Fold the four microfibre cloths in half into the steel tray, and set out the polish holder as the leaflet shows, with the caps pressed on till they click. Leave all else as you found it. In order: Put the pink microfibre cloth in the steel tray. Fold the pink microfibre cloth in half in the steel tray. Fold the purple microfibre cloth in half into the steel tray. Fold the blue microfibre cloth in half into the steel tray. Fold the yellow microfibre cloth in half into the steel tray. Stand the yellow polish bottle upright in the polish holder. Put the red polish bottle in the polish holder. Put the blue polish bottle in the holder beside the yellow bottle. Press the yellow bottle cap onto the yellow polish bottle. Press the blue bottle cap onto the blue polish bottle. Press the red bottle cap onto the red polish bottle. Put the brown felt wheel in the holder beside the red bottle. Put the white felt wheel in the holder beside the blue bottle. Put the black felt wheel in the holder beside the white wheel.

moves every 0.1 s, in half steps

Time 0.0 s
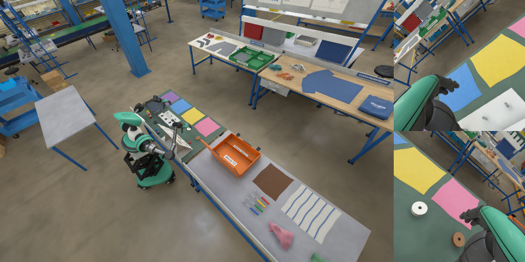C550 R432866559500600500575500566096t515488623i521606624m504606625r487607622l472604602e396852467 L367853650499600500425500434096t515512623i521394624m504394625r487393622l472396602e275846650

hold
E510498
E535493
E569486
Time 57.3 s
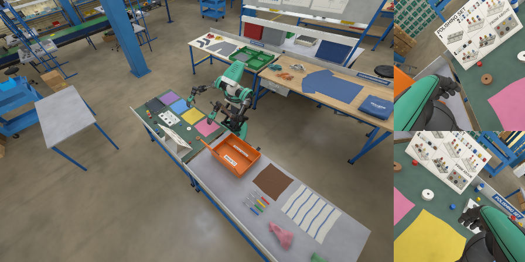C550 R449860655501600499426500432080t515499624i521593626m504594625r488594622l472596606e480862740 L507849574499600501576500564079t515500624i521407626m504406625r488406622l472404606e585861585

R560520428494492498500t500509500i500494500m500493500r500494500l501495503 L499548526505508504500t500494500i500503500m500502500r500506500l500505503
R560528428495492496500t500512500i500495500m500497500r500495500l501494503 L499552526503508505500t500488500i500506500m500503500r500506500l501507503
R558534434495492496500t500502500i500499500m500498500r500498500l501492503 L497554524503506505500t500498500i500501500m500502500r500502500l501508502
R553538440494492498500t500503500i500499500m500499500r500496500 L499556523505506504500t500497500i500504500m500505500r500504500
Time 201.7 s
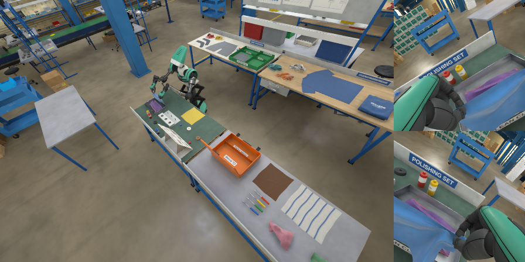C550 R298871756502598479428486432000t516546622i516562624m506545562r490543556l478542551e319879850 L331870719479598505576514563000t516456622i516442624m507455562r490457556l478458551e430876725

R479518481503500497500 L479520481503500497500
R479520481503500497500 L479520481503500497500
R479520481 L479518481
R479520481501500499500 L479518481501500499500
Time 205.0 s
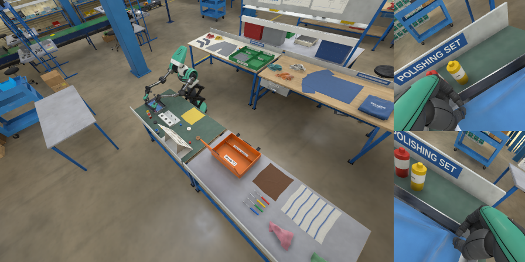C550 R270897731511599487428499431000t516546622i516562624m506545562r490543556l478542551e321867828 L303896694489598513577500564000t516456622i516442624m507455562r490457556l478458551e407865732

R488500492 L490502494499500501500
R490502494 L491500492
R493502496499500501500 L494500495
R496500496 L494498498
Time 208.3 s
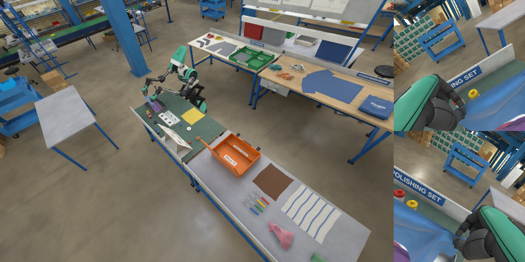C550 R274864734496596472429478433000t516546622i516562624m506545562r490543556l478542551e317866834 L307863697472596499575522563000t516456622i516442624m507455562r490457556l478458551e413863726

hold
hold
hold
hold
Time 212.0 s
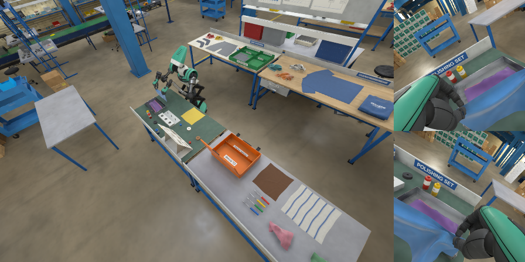C550 R311862767501597477429484432000t516546623i516562624m506545562r490543556l478542551e319880855 L344861730476597503576517563000t516456622i516442624m507455562r490457556l478458551e435876725

R533506529503500497500 L532506531504500496500
R533508529504500496500 L533508529504500496500
R534510531505500494500e497498519 L536510529502500494500e518502498
R537514533505500494500e489490530 L537514533504500493500e525494490
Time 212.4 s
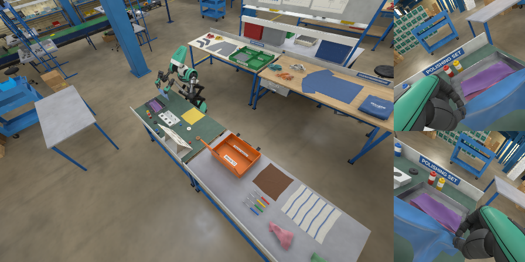C550 R319864774503598479428488431000t516546623i516562624m506545562r490543556l478542551e319881858 L352863737479598505576513563000t516456622i516442624m507455562r490457556l478458551e438878725

R540518533505500494500t500506498i501493498e487486536 L536516535505500494500e530488487
R539522532505500494500t500505499i501494499e488486538 L536522535505500494500e535486485
R534524531505500494500t500506498i501493498e490484539 L534524531505500494500e537484485
R528526525507500493500t500505498i501494498e488484538 L528526525507502493500e536482487
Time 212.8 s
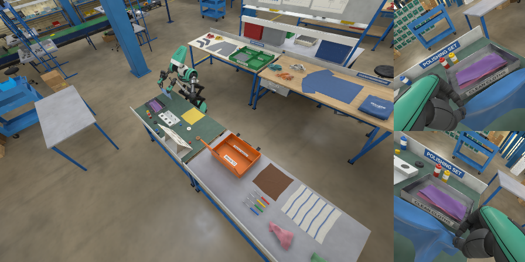C550 R327869781507598482428493431000t516546623i516562625m506545562r490543556l478542551e317878867 L360868744483598509577508564000t516456622i516442624m507455562r490457556l478458551e445875722

R521526519507498493500e489482533 L521526519507502493500e532482488
R509528508505498494500e490482529 L510528509505500494500e524492494
R499530499504500496500e496490520 L499530499504500496500
R485532487 L485532487503500497500
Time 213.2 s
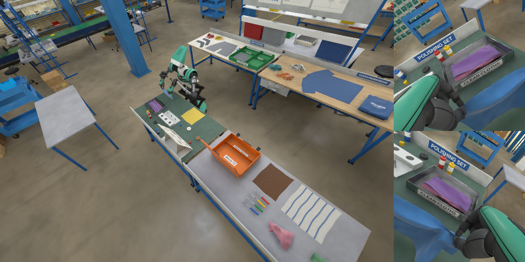C550 R329875783511598486428499431000t516546623i516562625m506545562r490543556l478542551e315875873 L362874747487598513577502563000t516456622i516442624m507455562r490457556l478458551e451873721

R476532479501500499500 L476534476503500497500
R472532475501500499500 L473532473
R473532476 L475532477500500500500
R475530477t500506498i501493498 L475530477
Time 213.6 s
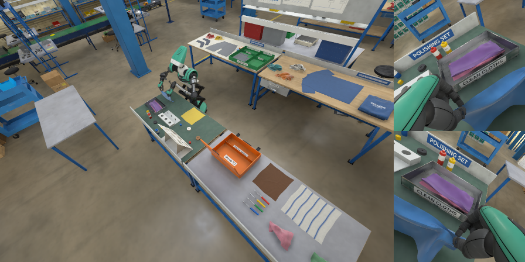C550 R324882778513598488428500431000t516546623i516562625m506545562r490543556l478542551e316876873 L357881742489598514577500563000t516456622i516442624m507455562r490457556l478458551e451875722

R475530477t500505498 L475530477
R475530477 L475530477
R475528477 L475530477
R473526476e509514490 L473528476e494514510
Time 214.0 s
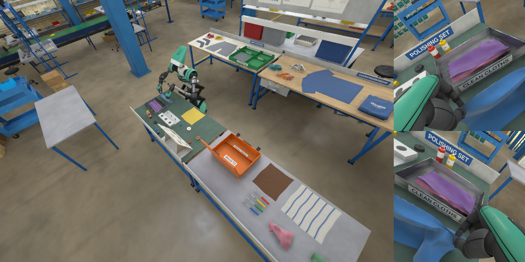C550 R318889773512598488428500431000t516546623i516562625m506545562r490543556l478542551e317878873 L351888737489598514577500563000t516456622i516442624m507455562r490457556l478458551e450877723

R473528476e511514488 L473528476e491514510
R473528476 L474528475
R473526476 L474526475
R475524477 L475524477
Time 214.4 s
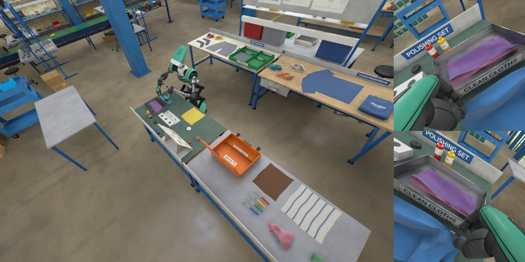C550 R313895768513598488428501431000t516546623i516562625m506545562r490543556l478542551e319880870 L345894731489598514577500563000t516456622i516442624m507455562r490457556l478458551e448879724

R476522479 L476522479
R481516483 L481516483
R488510489 L488510489
L496504496
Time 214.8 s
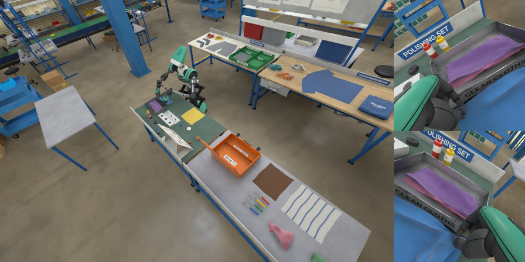C550 R308899764512598488428500431000t516546623i516562625m506545562r490543556l478542551e319881868 L341898728489598514577500563000t516456622i516442624m507455562r490457556l478458551e446879725

R499500499
hold
L500500500
hold
Ri501494498 Li502514495
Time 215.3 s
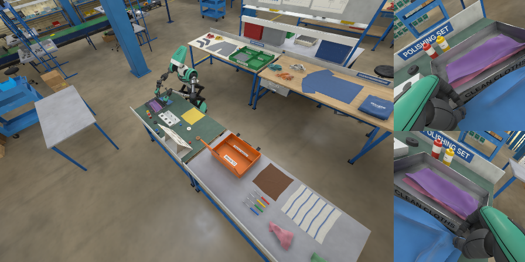C550 R308899764512598487428500431000t516546623i516562625m506545562r490543556l478542551e319881868 L341898727488598514577500564000t516456622i516442624m507455562r490457556l478458551e446880725

Rt500498500i500497499m500500502r500499502l500500501 Lt501496498i502508497m500500502r500501502l500501501
Rt500486501i500504500m500499507r500499504l501498505 Lt500511501i500496500m500501507r500501504l500501503
Rt499477502i499509501m500499510r500496507 Lt499521502i499488501m500501510r500503507l501503506
Rt499479501i499510501r500498507l501498506 Lt499522503i498486502r500502508l501502507
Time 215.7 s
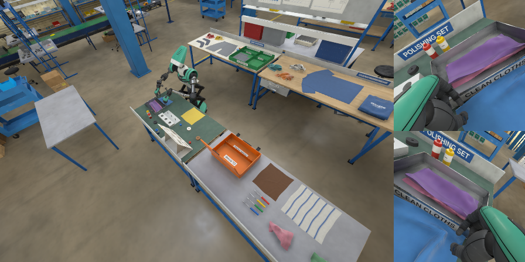C550 R308899764512598487428500431011t515530624i515568625m507543570r490540561l479540556e319881868 L341898727488598514577500564009t515470623i516435625m507457571r490460561l478461556e446880725

Rm500500505r500499505 Lt500513501m500500505
Rr500501503 Li500497500r500500502
Rt500499500m500500502r500500502l500500502 Lt500501500r500500501
Rl500500501
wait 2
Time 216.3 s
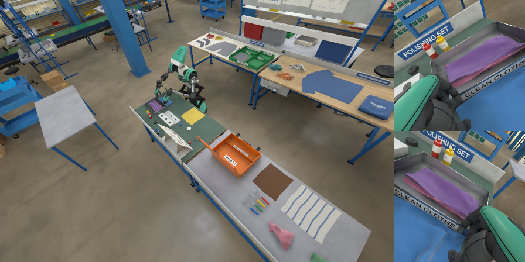C550 R308899764512598487428500431020t515522624i515572625m507543574r490540566l479539560e319881868 L341898727488598514577500564021t515478624i515429625m507457574r490460566l479461559e446880725

R501496501 L500496500
R501492501 L500492500
R500486500 L500486500
R500480500 L501480501
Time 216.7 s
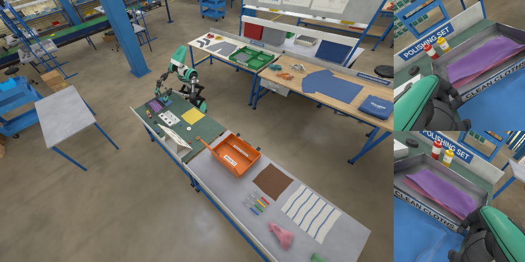C550 R308897764512598487428500431020t515522624i515572625m507543574r490540566l479539560e319880867 L341896727489598514577500564021t515478624i515429625m507457574r490460566l479461559e445879725

R504476504 L506476505
R512474511 L512474511
R525476523 L524476521
R536484532 L536482532
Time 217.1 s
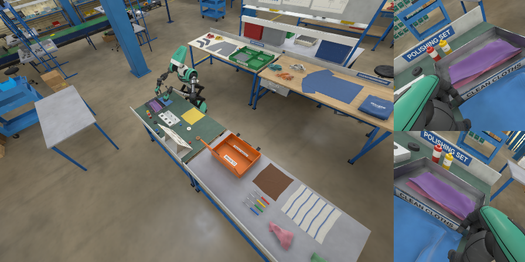C550 R312892767512598487428500431020t515522624i515572625m507543574r490540566l479539560e318880868 L345891731488598514577500564021t515478624i515429625m507457574r490460566l479461559e446878724

R545492540 L545492540
R551496545 L549498544
R552502547 L552502547
R549508544 L551506545
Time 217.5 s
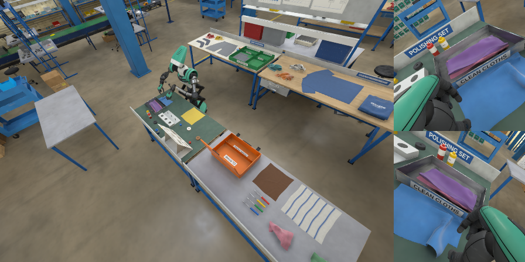C550 R322892777512598487428500431020t515522624i515572625m507543574r490540566l479539560e320880876 L355891740488598513577501564021t515478624i515429625m507457574r490460566l479461559e454879725

R537508533 L536508535
R524506521 L521508521
R510504509 L510504509
hold
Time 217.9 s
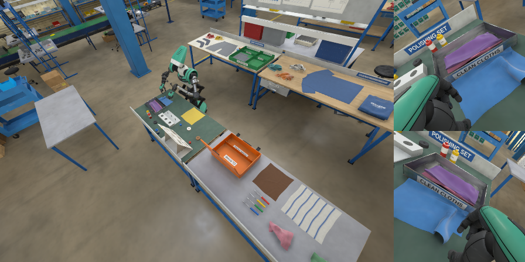C550 R327893781512598487428500431020t515522624i515572625m507543574r490540566l479539560e321881880 L360892744488598514577501564021t515478624i515429625m507457574r490460566l479461559e458880726

L500500500
R500500500
Rt500497500i500503500
R504502498499500504500t500496500i500504500
R505502497496502507500
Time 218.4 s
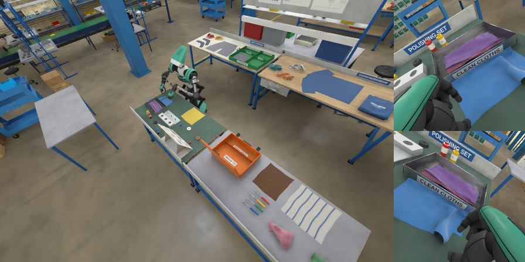C550 R327893781511599487428499431024t515520624i515574625m507543574r490540566l479539560e321881880 L360892744488598514577500564021t515478624i515429625m507457574r490460566l479461559e458880726

R509506492492502515500
R512510492490504520500
R515512492487504523500
R515512492486504525500
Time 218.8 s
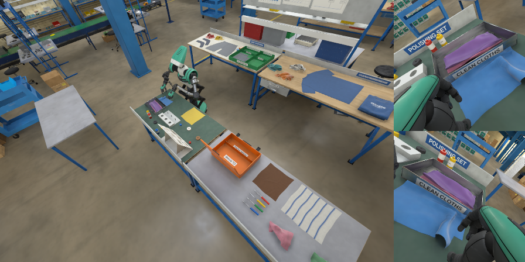C550 R329895779497598480427484433026t515519624i515576625m507544575r490540566l479539560e323883881 L360892744488598514577500564021t515478624i515429625m507457574r490460566l479461559e458880726

R512516492485504526500
R511518494485504526500
R508520497487504523500e512506516
R507520498487504521500e511504515
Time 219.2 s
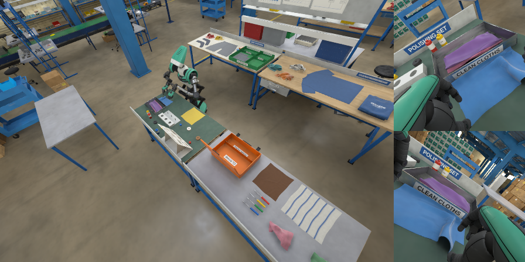C550 R331899777479593470430464438026t515518624i515576625m507544575r490540566l479539560e327885884 L360892744488598514577500564021t515478624i515429625m507457574r490460566l479461559e458880726

R501524496491502513500
R494528492
R488524489
R485518487
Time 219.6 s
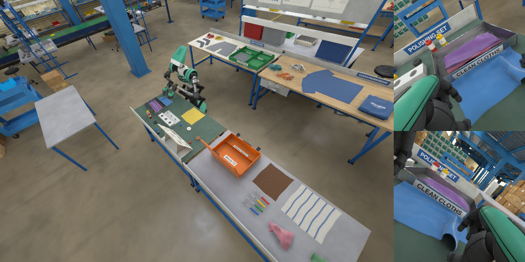C550 R330904776473590467432458440026t515518624i515576625m507544575r490540566l479539560e328886885 L360892744488598514577500564021t515478624i515429625m507457574r490460566l479461559e458880726

R481510483
R478502480
R476498479
R476500482
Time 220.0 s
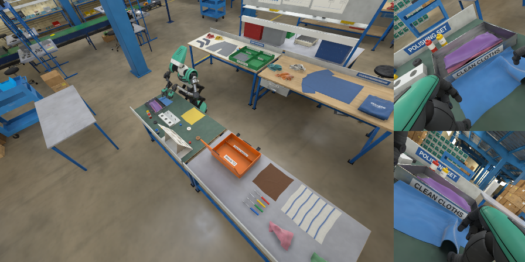C550 R325905771473590467432458440026t515518624i515576625m507544575r490540566l479539560e328887883 L360892744488598514577500564021t515478624i515429625m507457574r490460566l479461559e458880726

R480498493
R480498504
R480498514
R479500521
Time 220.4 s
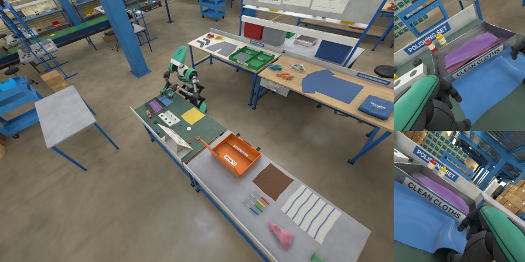C550 R320905771473590467432458440026t515518624i515576625m507544575r490540566l479539560e326885884 L360892744488598514577500564021t515478624i515429625m507457574r490460566l479461559e458880726

R477500525
R476500524
R480500522e489474525
R484498518
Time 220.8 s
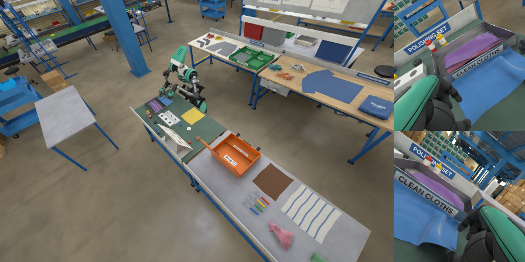C550 R316905777473590467432458440026t515518624i515576625m507544575r490540566l479539560e325880891 L360892744488598514577500564021t515478624i515429625m507457574r490460566l479461559e458880726

R490492515
R494486516
R499480516
R502474513
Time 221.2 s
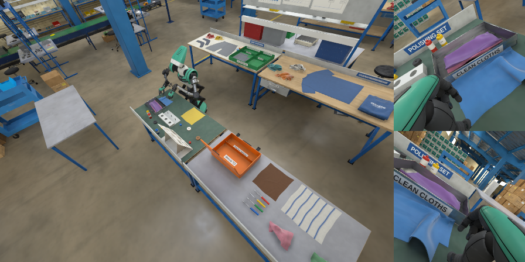C550 R314903780473590467432458440026t515518624i515576625m507544575r490540566l479539560e323876894 L360892744488598514577500564021t515478624i515429625m507457574r490460566l479461559e458880726

R502476510
R503482505
hold
hold
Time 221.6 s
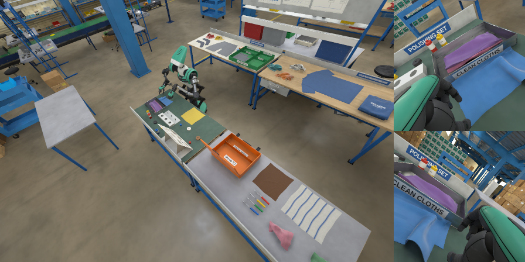C550 R315899781473590467432458440026t515518624i515576625m507544575r490540566l479539560e322875895 L360892744488598514577500564021t515478624i515429625m507457574r490460566l479461559e458880726

hold
R501496499503500497500t500504500i500495500 L499500499t500501500i500499500
R504492498504498496500 L497502497
R508488497506498490500i500499500 L494504498
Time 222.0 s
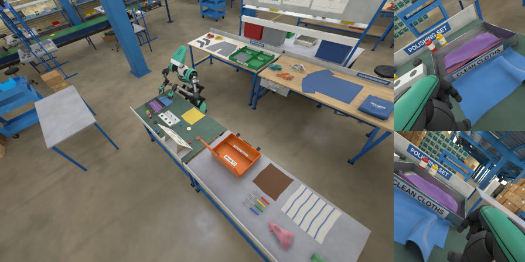C550 R315898781475591468432460439022t515521624i515572625m507544575r490540566l479539560e322875894 L359892744488598514577500564022t515479624i515428625m507457574r490460566l479461559e458880726

R510488495508498485500t501509499i501493499m500500498r500500499l500500499 L493508496499500499500
R511488494509496484500t500503500i500497500m500500499r500500499l501500500 L491510495
R511490494510496482500t501509498i501490498m500500498r500500498l500500498 L490510494
R514494494510496480500t500496501i500503501m500500501r500500501l500500501 L491510495
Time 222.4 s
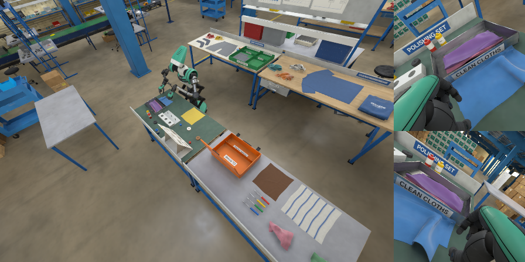C550 R318896780487596474429472435013t515527624i515567625m507543573r490540565l479539559e320875890 L357894743489599513577500564022t515479624i515428625m507457574r490460566l479461559e457880726

R514496491509496481500r500500501l500500501 L493512496
R513498488510498482500i499505501 L493514499
R516504488510498482500 L491514498
R518508486510498482500 L491516498
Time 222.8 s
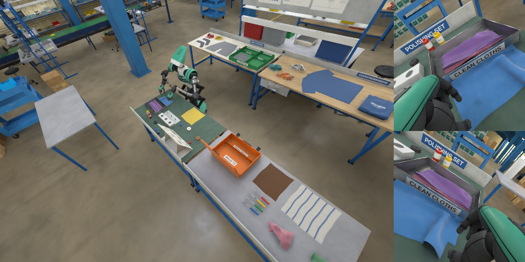C550 R321896778501598481427487432019t515523625i515571625m507543574r490540566l479539560e319877884 L356897742489599513577500564022t515479624i515428625m507457574r490460566l479461559e456881727

R515514486512498484500 L494518498501500499500
R511518488509498487500 L496518499
R508522491506498490500e498502490 L499520499e504498498
R504528496502498494500 L500522500
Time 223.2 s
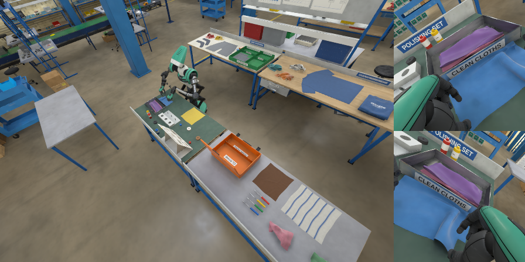C550 R324900776511599488428499431019t515523625i515570625m507543574r490540566l479539560e319878879 L354901742490599514577499563022t515479624i515428625m507457574r490460566l479461559e457882727

R501530499 L500522500
R501528501 L500516500
R500518500 L500510500
R500510500
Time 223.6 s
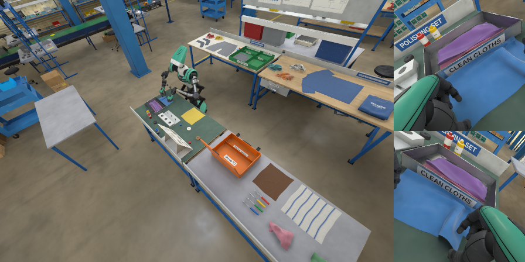C550 R325906775512599488428500430019t515523625i515570625m507543574r490540566l479539560e320879880 L354905742490599514577499564022t515479624i515428625m507457574r490460566l479461559e458882728

R500502500 L500502500
L500500500
hold
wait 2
R500504500 L500502500
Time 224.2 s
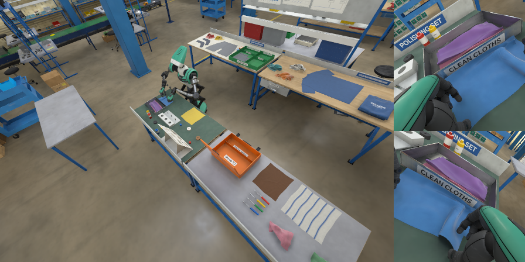C550 R325906775512599488428500431019t515523625i515570625m507543574r490540566l479539560e320879880 L354905742490599514577499564022t515479624i515428625m507457574r490460566l479461559e458882728

R500510500 L499510501
R501514499 L500516503
R501516499 L501516501
R503514500 L500512500
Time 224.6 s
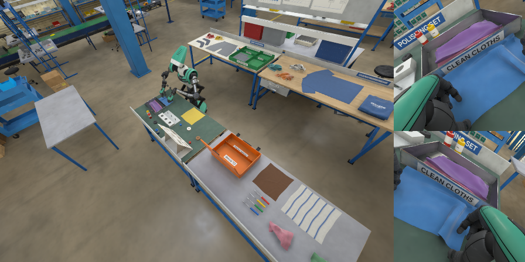C550 R324908775511599487428499431019t515523625i515570625m507543574r490540566l479539560e321880881 L354908742489598514577499564022t515479624i515428625m507457574r490460566l479461559e459883729

L500512500
Rt500499499i500501500 L500510500t500499500i499499501
R500510500 L500508500
hold
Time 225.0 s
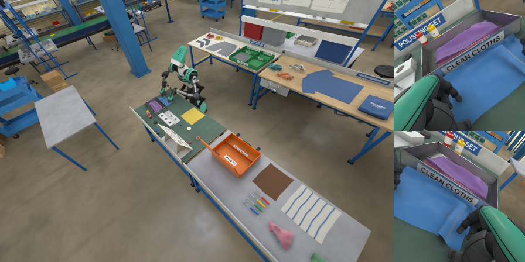C550 R324909775511599487428499431019t515523624i515570625m507543574r490540566l479539560e321880881 L354908742489598513577500564022t515479624i515428625m507457574r490460566l479461559e459883729

R501508501i500501501 L501508499
Ri500502501
hold
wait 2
R501508501501500499500 L501506499499500499500i499498500
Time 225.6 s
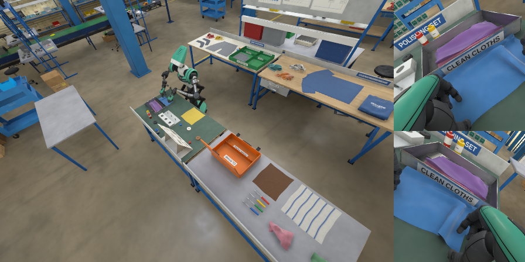C550 R324908775511599487428499431020t515522624i515571625m507543574r490540566l479539560e321880881 L354908742489598513577500563022t515479624i515428626m507457574r490460566l479461559e459883729

R501508501500500500500
R503508500499500501500
L500508497500498500500
Rt500500501 Li500498500
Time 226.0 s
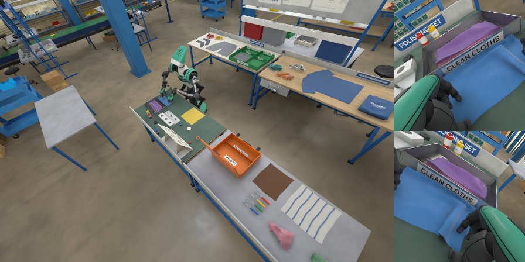C550 R325909775510598485428497431020t515523624i515571625m507543574r490540566l479539560e321880882 L354908742488598512577501564022t515479624i515428625m507457574r490460566l479461559e459883729

Rt500500501 L500506497i500498500
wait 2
R499508499
hold
Rt500503500i500497500 L500506497501500499500t500497500i499501500
